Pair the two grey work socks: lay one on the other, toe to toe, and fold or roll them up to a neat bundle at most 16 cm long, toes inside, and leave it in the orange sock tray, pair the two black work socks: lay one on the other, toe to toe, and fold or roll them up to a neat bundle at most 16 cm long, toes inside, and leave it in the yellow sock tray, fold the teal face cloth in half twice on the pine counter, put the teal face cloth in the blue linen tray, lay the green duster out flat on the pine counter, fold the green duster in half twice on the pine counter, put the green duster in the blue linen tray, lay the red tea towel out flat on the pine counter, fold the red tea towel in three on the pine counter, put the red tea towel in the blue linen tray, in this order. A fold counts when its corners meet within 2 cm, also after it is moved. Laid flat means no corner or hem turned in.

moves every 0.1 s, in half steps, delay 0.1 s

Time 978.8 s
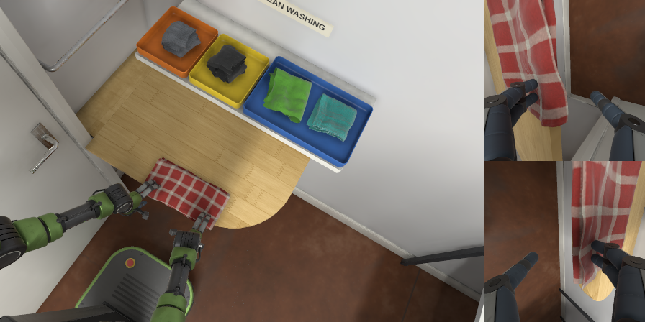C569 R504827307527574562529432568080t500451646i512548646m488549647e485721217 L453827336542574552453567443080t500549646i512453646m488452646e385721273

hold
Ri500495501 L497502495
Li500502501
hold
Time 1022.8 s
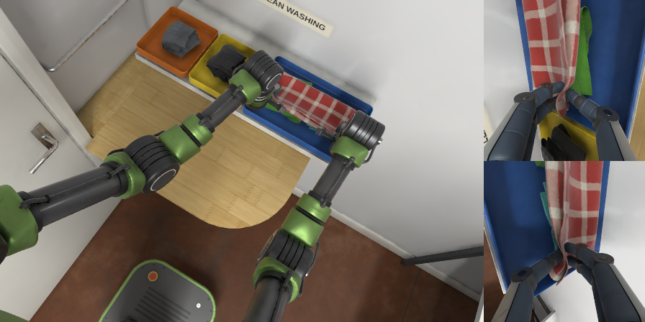C569 R605724360527573563529432567000t500490646i512507648m488508648e551692265 L552723391542575552452567443000t500510646i512492648m488494647e474683314

hold
R498496499i500485493 L498496499
R499494502t500515493i500489495m500488494 L499494502t500487494i500511495m500510495
Rt500504497i500499497m500498497 L500492503t500497498i500502498m500500498
R499492504t500500499i500502499m500501499 L500492503t500501500i500498499m500496500
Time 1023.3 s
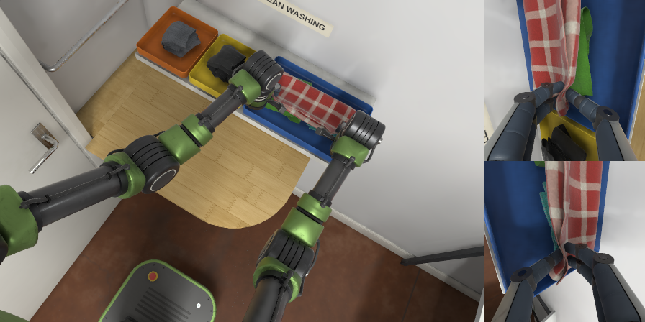C569 R605723361527573563529432567000t500490646i512507648m488508648e551692266 L553723391542574552452567443000t500510646i512492648m488493647e474683314

R499492502t500492499i500508499m500508499 L500492503t500508500i500492499m500491500
R499490502t500495500i500505500m500504499 L500492500t500505500i500495499m500495500
R496490499501500498500t500490500i500509500m500509500 L498490499t500509500i500491500m500492500
R495490496t500496500i500504500m500504500 L497490495501500498500t500503500i500496500m500496500
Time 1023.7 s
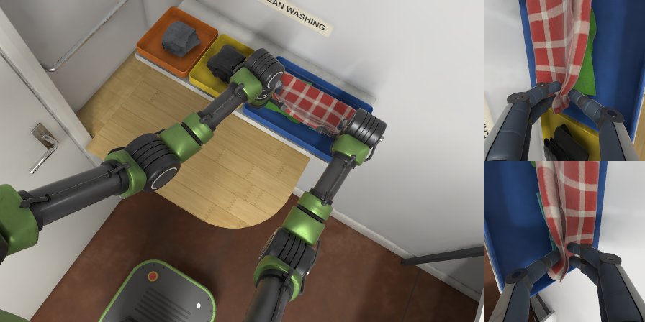C569 R605722361527573563529432567011t500485645i512514647m488513646e551691266 L553722392542574552452567443012t500515646i512486646m488486647e475682314

R494490492504500498500t500494500i500506500m500506500 L495490491t500506500i500494500m500494500
R492488488m500504500 L492490488503500497500t500503500
R489488486504500498500t500495500i500505500m500505500 L490488484504500495500t500505500i500495500m500495500
R488486483504500498500i500504500m500504500 L488488480
